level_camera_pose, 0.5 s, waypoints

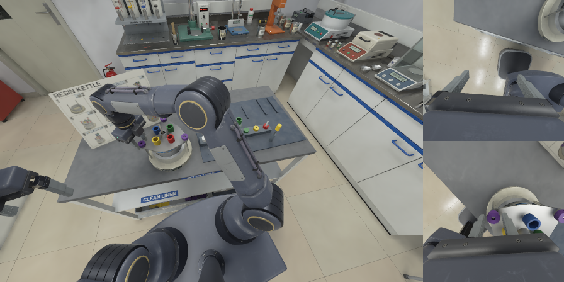R -298 492 336, 0 100 0, 33 0 94, 39. L -426 374 79, 0 100 0, 93 0 37, 110. Base. Head -22 55. Camera 660, 0 82 57, 100 0 0
R426623334500600500533500594039 L393593270500600500593500537110 B500500500 E500500

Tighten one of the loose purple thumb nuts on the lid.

R426624334500600500533500594000
